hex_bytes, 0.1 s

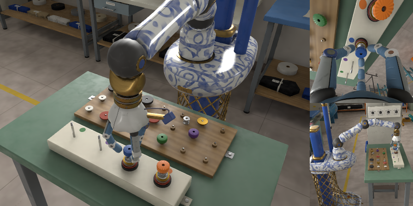R -50 523 485, -1 100 0, -62 0 -78, 37, tips 0 -26 147, 23 13 146, -23 13 147. Base. Camera 1498, 1 62 79, 100 -2 0

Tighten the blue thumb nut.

7FE7FB801806801526BD7800800800800800800800800800800800800
